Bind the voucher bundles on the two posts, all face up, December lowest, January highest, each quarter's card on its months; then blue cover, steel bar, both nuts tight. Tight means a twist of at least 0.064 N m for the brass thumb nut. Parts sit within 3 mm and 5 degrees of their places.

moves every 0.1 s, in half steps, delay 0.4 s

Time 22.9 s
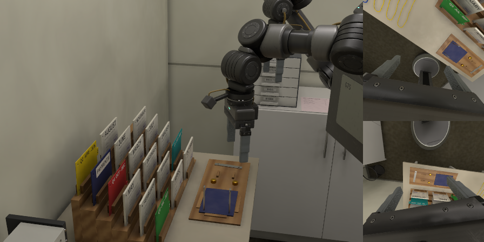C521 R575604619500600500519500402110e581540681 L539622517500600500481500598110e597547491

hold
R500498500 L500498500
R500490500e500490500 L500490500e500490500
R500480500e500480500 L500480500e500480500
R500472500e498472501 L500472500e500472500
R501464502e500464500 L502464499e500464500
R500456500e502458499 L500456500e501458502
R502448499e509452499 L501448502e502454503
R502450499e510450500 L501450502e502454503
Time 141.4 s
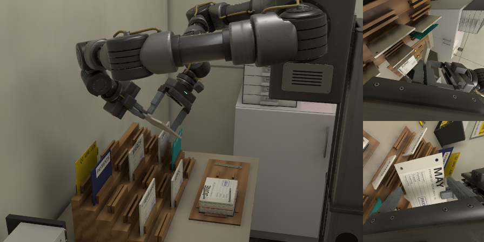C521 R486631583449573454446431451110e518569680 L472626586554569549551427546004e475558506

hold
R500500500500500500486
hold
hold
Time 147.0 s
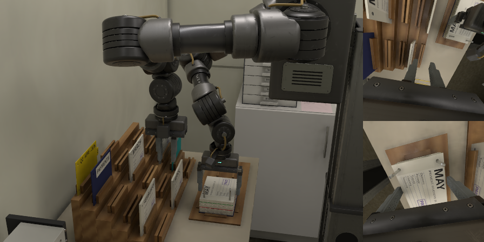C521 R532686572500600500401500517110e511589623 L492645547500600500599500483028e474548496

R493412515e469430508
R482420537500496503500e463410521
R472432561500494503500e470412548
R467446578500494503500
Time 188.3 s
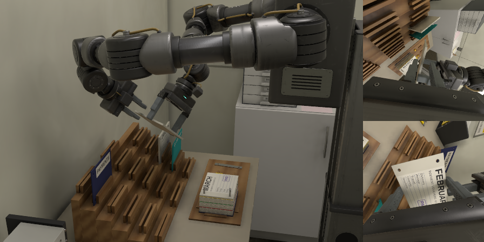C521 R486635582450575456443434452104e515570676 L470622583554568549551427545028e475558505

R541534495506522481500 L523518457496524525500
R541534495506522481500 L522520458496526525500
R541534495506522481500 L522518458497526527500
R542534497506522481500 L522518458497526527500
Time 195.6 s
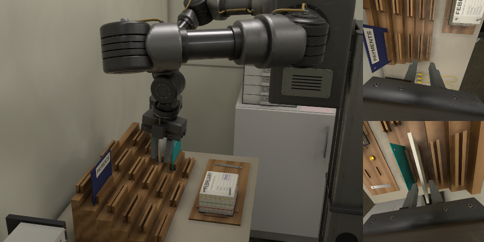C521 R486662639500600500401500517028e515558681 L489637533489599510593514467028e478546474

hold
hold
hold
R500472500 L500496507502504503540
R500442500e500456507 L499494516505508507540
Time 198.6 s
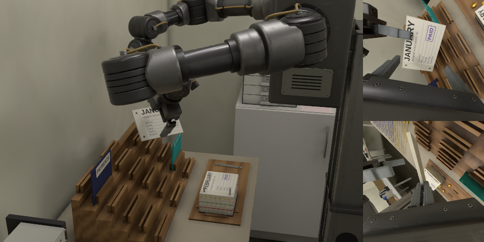C521 R486626597535572440462569561005e512558675 L483625578468574560535568435110e478562478

hold
L501502502
L495514511502500499500
L489524520
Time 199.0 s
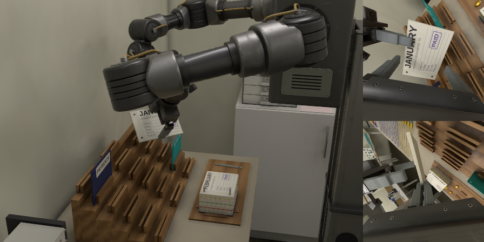C521 R486626594534569436468573561005e512561675 L481627580468573560534568435110e478566480

L488524521502500499500
L492516516
L495510511
L499508506
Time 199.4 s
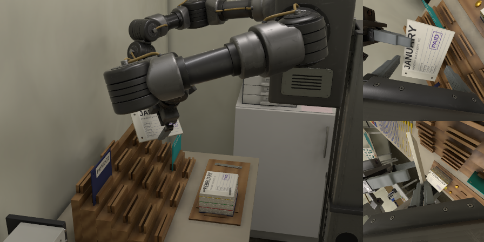C521 R486626594534569436468573561005e512561675 L481629581468573560535568436110e479568480

L500504503
hold
hold
L500498500500500500486
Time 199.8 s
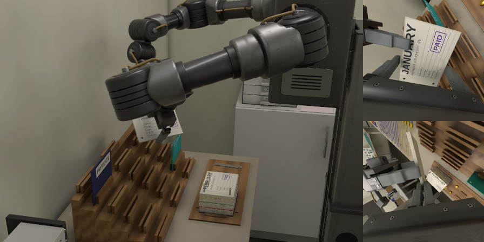C521 R486626594534569436468573561005e512561675 L479633584469573561535568436110e479572482

hold
hold
hold
hold
hold
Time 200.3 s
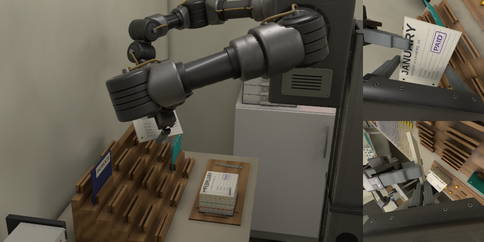C521 R486626594534569436468573561005e512561675 L479633585468573561535568436105e479572482

R500500500500500500523
hold
hold
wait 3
R496490508 L506504498499498498500
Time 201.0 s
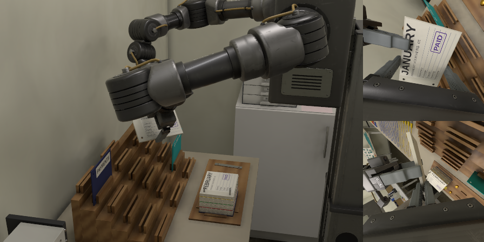C521 R486626594534569436468573561015e512561675 L479633585468573561535568436104e479572482

R489472525 L517514496497492495500
R487468544502496503500 L529524496493486490500
R493478556507488510500 L541532495490482485500e489492557
R503500557512480516500 L547534494487480485500
R514520551514474520500e505464507 L549538492486478483500
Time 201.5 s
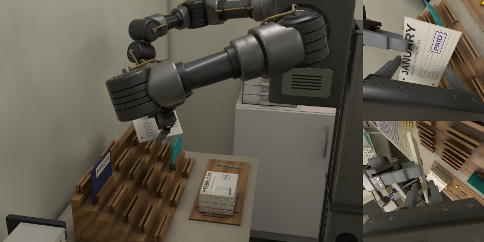C521 R485625595534569436468573561028e512561675 L479633584469573560536568436104e479572482

R520532542515472521500 L549536492486476483500
R521534537517474520500 L549536490487476485500
R521536537517474520500 L550538491487476485500
R519536538516474523500 L551538493486476483500e504486588
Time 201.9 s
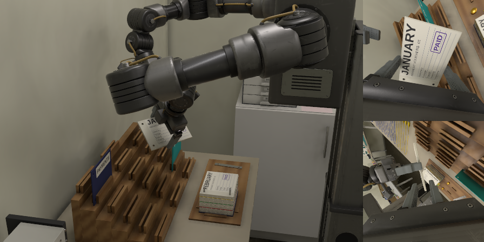C521 R483621605534574442458568561028e513553677 L487640583469580552550560437104e478572493

R519534538516474523500 L551538493486476483500e504468593
R518534539517474520500 L551536493486478483500e509468585
R518534539517474520500 L551536493487478482500e516490567
R518534536517472520500 L552536490487476482500e521498564
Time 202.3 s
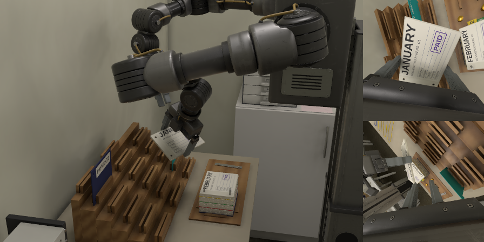C521 R487627613533583455440555558028e513549679 L496647582470587540565549442104e478572509

R518534536515472521500 L554538489487476482500e521504557
R517532537515474521500 L550536491487478482500e522512545
R518532539515474521500 L551536493487478482500
R517532537517474520500 L551534493487478482500
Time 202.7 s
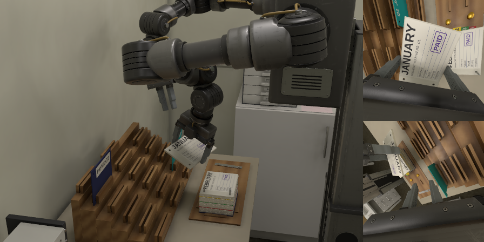C521 R492636622525593473420535548028e515548681 L508656580477594525581533451104e480568527

R514544534517476520500 L553534492487478482500
R510560532514478520500 L550532491487478485500
R506570525510484515500 L544530493488480486500
R499564516506492508500 L535522497492486489500
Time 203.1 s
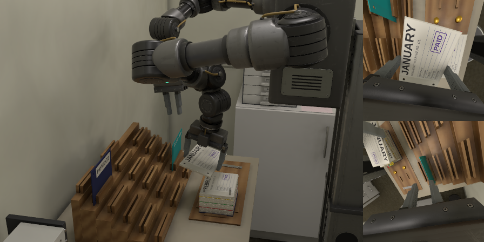C521 R495643630513598488407517533028e517548684 L519664579486598513592518464104e484571537

R496544505 L523514498495492493500
R497520500 L509504499498496497500
R499504498500500500500
hold
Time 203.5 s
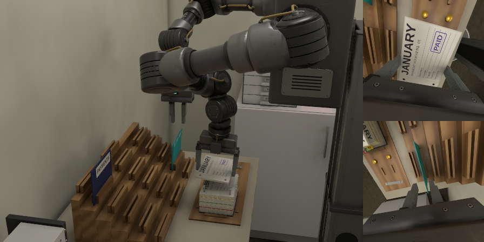C521 R497655637501600499402501519028e518554686 L530671577497600502598504478104e489579541

hold
R502514499 L497502485
R502530499 L494504470502500499500
R502536496 L495504476
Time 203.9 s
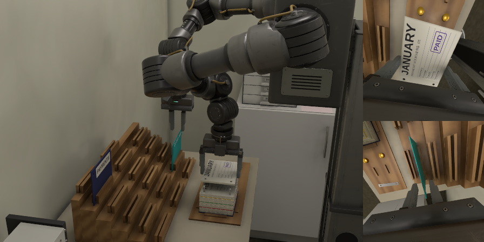C521 R497661638500600500402500518028e518558685 L533673577500600500598500482104e490581541

R501530494 L497504490
R502518496 L500508497
L501510502
L501514502
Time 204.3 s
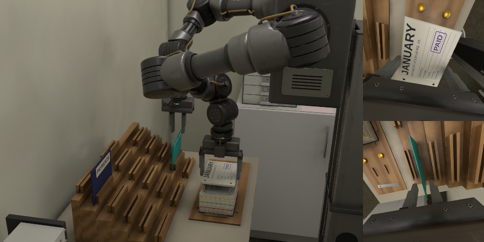C521 R497664638500600499402500518028e518561684 L532673574500600500598500482104e489581538

L500520500
L499522498500500500500
L499520498
hold
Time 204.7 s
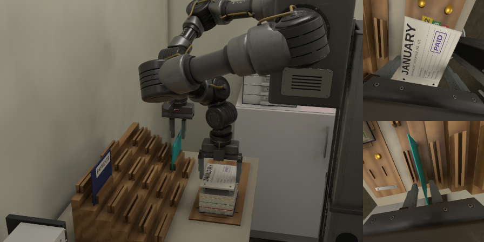C521 R497668637500600500402500518028e518564683 L532675573501600500598499482104e489583537

L502502499
hold
R500500500500500500472 L500500500500500500510
L500500500
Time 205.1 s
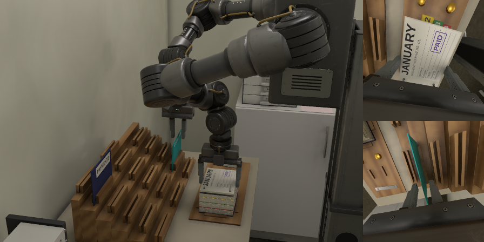C521 R497668637500600500402500518028e518564683 L532679573501600500598499482104e490586536

hold
hold
hold
hold
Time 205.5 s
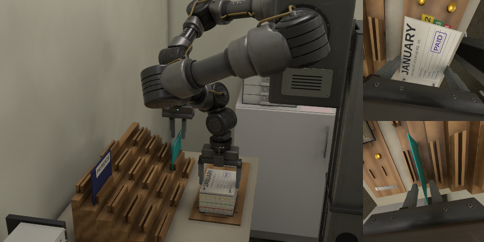C521 R497668637500600499402500518028e518564683 L532680573500600500598500482107e490586536

hold
hold
R500472500 L500478500
R500444500e496454505 L497454500e488462511
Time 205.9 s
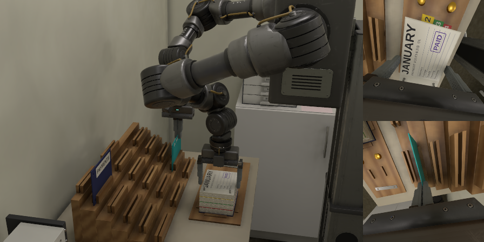C521 R497668637500600499402500518001e518564683 L532680573500600500598500482110e490586536

R500416497 L490432500502506503500e482442513
R502400499 L480420499506512508500e477420516
R499392496499502498500 L467428499509518513500e475410513
R497398490498506494500 L457442498512522516500e478424501
R494426475492514486500 L454452501513524518500e481446487
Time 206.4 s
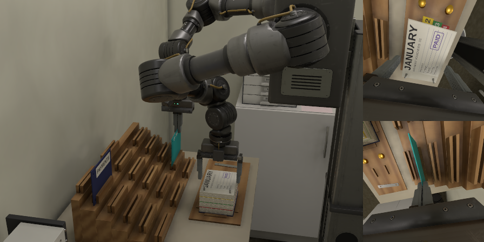C521 R497661637500600500402500517001e518559684 L531673573500600501598500482110e488582537

R491454460486522480500 L451454500513524518500e482456478
R489476454485526479500 L451456500513524518500e480460472
R486486453485526479500 L451454500513524518500e478458466
R488490455485526479500 L454454501513524518500e481460462
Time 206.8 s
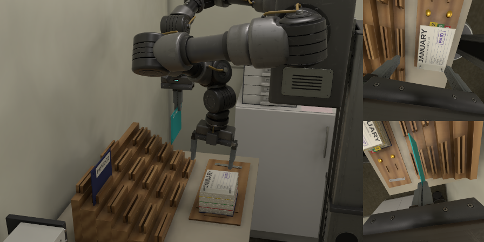C521 R497639636502600498402502521001e519544686 L524659573490599509594512468110e484566539

R489488454483526480500 L454454501513524518500
R490488455483526480500 L456454500514524517500
R489490454483526480500 L456452500514524517500
R488490452485526479500 L454452501514524520500
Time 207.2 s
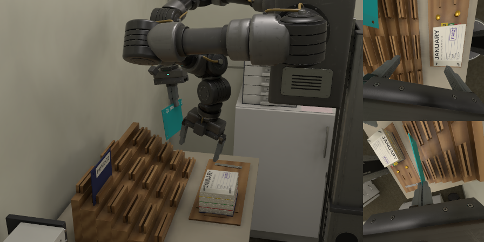C521 R494634626516598486409520537001e516542683 L514649573480596521584528454110e480556533

R485488452485526479500 L453452499514524520500
R486488453483526480500 L454452501514524517500e490510392
R486488453483526480500 L456454500514524517500e495520383
R488488455483526480500 L458454500513524518500e503522390
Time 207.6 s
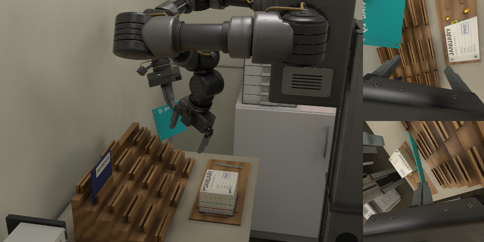C521 R492631616527592470423539550001e514545680 L504639573473590534570543443110e476550520

R486486456483526480500 L456454504513522518500e511526394
R488488455485526479500 L453472516514522517500e516546398
R486488456486526480500 L451494528512520514500e519562423
R486490463487522485500 L460512531507514510500e514560461
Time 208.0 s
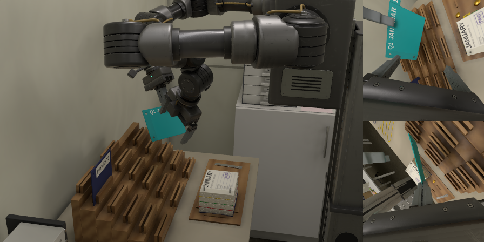C521 R489629606533583455441556558001e512551677 L494629573469582548553557437110e474550499

R490492475489516488500 L474522529503506505500e509544491
R496496488 L491518519
hold
L504500502
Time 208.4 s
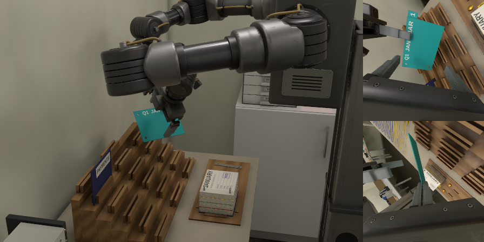C521 R487626596535572440462569561001e512557675 L484624576468574559536567435110e477559480

hold
L498502501
L494512512
L492522523
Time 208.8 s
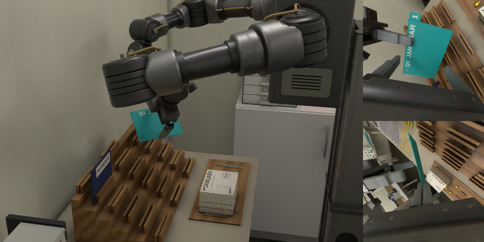C521 R486626594534568436468573560001e512560675 L482627580468573560534568435110e478564480

L492524523
L494518516
L496512508
L498506504
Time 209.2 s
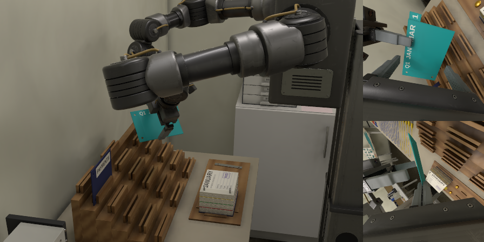C521 R486626594534568436468573560001e512560675 L481629581468573560535568435110e478565480

L500504503
hold
L500500500
L500498500500500500486
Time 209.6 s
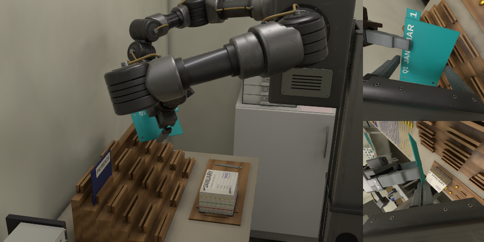C521 R486626594534568436467573560001e512560675 L480632584468573560535568435110e478569483

hold
hold
hold
hold
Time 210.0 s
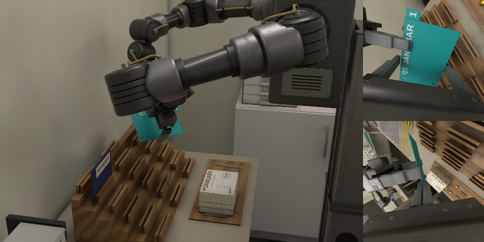C521 R486626594534568436467573560001e512560675 L479633584468573560535568435110e479570483

hold
R500500500500500500527 L500500500500500500490
hold
hold
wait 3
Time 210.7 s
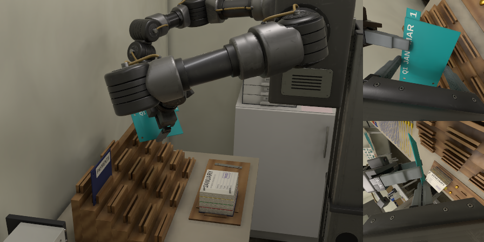C521 R486626594534568436468573560001e512560675 L479633584468573560535568435104e478570483

R497490510 L506504498499498498500
R489472525 L515512497497494495500
R487464541502496503500 L528520498494488492500
R494470551505488511500 L537528496491484487500
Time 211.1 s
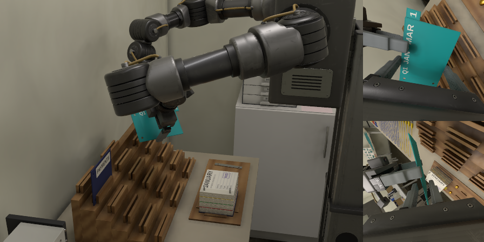C521 R486626594534568436468573560028e512560675 L479633584468573560535568435104e478570483

R506486550509482516500 L541532495490480485500
R518504539512476521500 L543534494487478485500
R524518527513474522500 L546536492487478485500e493488581
R525520524512474524500 L543536492487480485500
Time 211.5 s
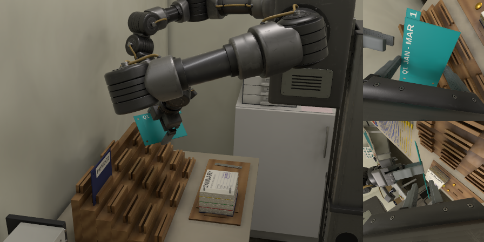C521 R483620600534570437465572560028e512555677 L483636584468576556542564436104e478570486

R524518527512474524500 L544536493487480485500
R524518527513476522500 L544534493487478485500
R524520527513476522500 L547534494488478486500e509500575
R523518525513476522500 L546534492490478485500e511490571
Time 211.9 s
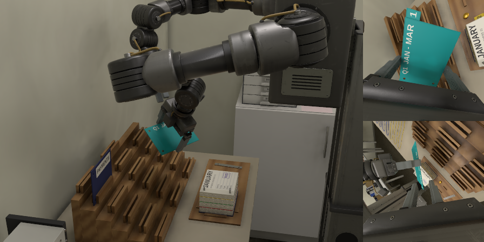C521 R487622608532580449444560558028e514549679 L493643582470584545558553439104e477569501

R523518525513474522500 L546534492488478484500e513484570
R523518525513474522500 L547534491487480485500e515484570
R522516524512476524500 L546532492487480485500e517496559
R523518525512476524500 L547534494488478484500e516512543
